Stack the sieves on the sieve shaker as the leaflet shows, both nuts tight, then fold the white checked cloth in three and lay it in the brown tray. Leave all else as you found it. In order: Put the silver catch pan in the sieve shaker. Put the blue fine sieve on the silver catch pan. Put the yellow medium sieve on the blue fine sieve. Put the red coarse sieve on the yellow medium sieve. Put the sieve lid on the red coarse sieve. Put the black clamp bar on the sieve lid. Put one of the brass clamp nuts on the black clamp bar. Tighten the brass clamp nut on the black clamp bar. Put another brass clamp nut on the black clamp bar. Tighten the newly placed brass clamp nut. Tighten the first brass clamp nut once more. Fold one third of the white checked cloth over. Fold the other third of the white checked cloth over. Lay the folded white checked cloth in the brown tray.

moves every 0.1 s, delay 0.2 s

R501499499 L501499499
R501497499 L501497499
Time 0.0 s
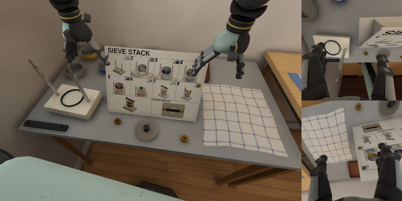C553 R563586346500600499403500524126t500425645i523574647m500574647r477574647e598497280 L444588368500600500597500477126t500576645i523426647m500426647r477426647e405503306

R500491498e499493502 L500491498e502492502
R500484498e500485502 L500483498e501484502
R501477498e499479502 L501476498e502479502
R501474498e498478501 L501473498e504477501
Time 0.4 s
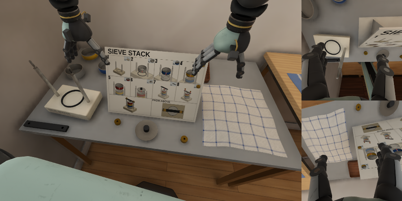C553 R563586346500600499403500524126t500425645i523574647m500574647r477574647e598497280 L444588368500600500597500477126t500576645i523426647m500426647r477426647e405502305

R501474499e497478501 L501473499e504477501
R501477499e498479501 L500476499e503478502
R501479499e499480502 L500478499e503479502
R500479499e499481502 L501479499e502480502
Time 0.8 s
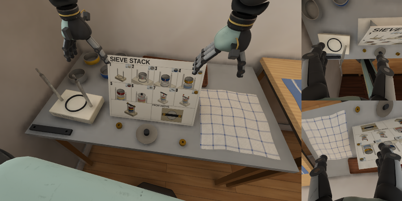C553 R563584346500600499403500524126t500425645i523574647m500574647r477574647e598497280 L444587368500600500597500477126t500576645i523426647m500426647r477426647e405503305

R501479498e499481502 L501480498e502481502
R501480498e499481502 L501480498e502480503
R501485498e500483504 L501484499e501482504
R501493499e500491504 L501492499e501490504
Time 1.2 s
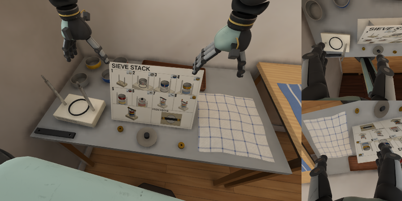C553 R563584346500600499403500524126t500425645i523574647m500574647r477574647e598497280 L444587368500600500597500477126t500576645i523426647m500426647r477426647e405503305

hold
hold
R500498498
hold
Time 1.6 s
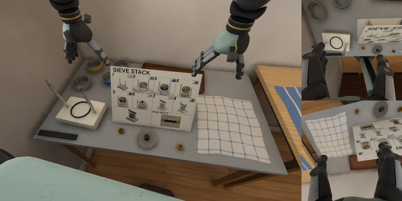C553 R563587346500600499403500524126t500425645i523574647m500574647r477574647e598497280 L444589368500600500597500477126t500576645i523426647m500426647r477426647e405503306

hold
B504499502
R501499499 B512497507
B521494513
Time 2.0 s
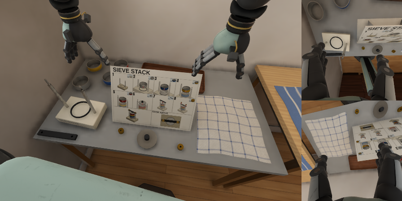C553 R563586346500600499403500524126t500425645i523574647m500574647r477574647e598497280 L444589368500600500597500477126t500576645i523426647m500426647r477426647e405503306

B530491518
B538490523
B544489526
B547488528
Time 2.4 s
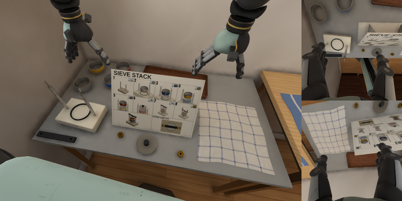C552 R563586346500600499403500524126t500425645i523574647m500574647r477574647e598497279 L444589369500600500597500477126t500576645i523426647m500426647r477426647e406503306

B550487530
B549487530
B547487529
B545488527
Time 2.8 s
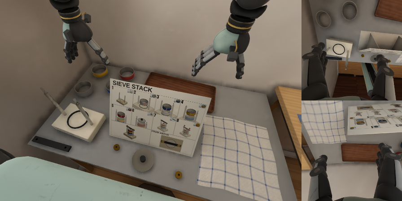C553 R563586346500600499403500524126t500425645i523574647m500574647r477574647e598497280 L444589368500600500597500477126t500576645i523426647m500426647r477426647e405503306

L500498497 B539490524
B531492519
B523494514
B514496509
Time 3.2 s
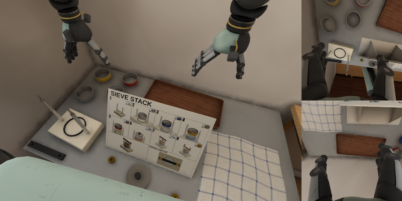C553 R562586345500600498403500524126t500425645i523574647m500574647r477574647e597497277 L444589368500600500597500477126t500576645i523426647m500426647r477426647e404503304

hold
hold
hold
hold
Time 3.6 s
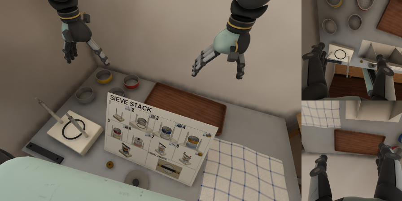C553 R562586345500600499403500524126t500425645i523574647m500574647r477574647e598497278 L444589367500600500597500477126t500576645i523426647m500426647r477426647e404503304

hold
hold
hold
hold
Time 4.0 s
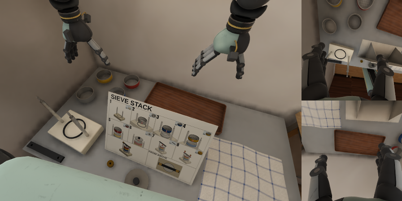C553 R563586346500600499403500524126t500425645i523574647m500574647r477574647e598497280 L444589368500600500597500477126t500576645i523426647m500426647r477426647e405503306

hold
hold
hold
L500499499
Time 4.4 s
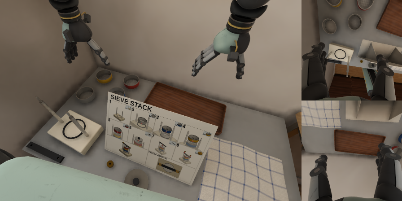C553 R563586346500600499403500524126t500425645i523574647m500574647r477574647e598497280 L444588368500600500597500477126t500576645i523426647m500426647r477426647e405503306

L498498499500499500500
L495497498501497500500
L492495498501496500500
L490494498501495499500
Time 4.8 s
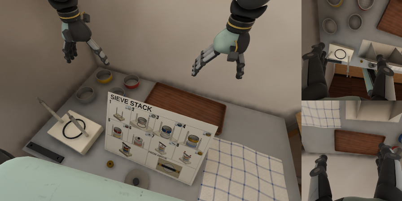C553 R563586346500600499403500524126t500425645i523574647m500574647r477574647e598497280 L443588368500600500597500478126t500576645i523426647m500426647r477426647e404503305

L488494498501494499500e495498493
L486494497501492499500e494497491
L484493497502491499500e492498490
L481492496502490498500e490499489
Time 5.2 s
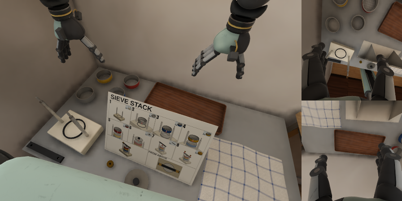C553 R563586346500600499403500524126t500425645i523574647m500574647r477574647e598497280 L438586368502600501599499486126t500576645i523426647m500426647r477426647e401502303

L479492495501489498500e489500488
L478493494501488497500e488501487
L478494493501488497500e486502486
L477494492501487497500e485503485
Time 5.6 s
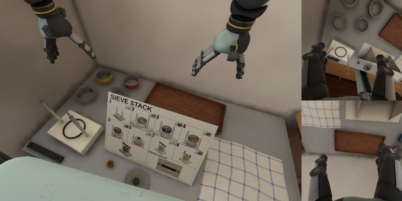C553 R563586346500600499403500524126t500425645i523574647m500574647r477574647e598497280 L429583367505600504600495502126t500576645i523426647m500426647r477426647e396502297

L477495491501486496500e485504483
L478497491501485495500e484506482
L478498490501484494500e483509482
L480500488500485493500e483511483
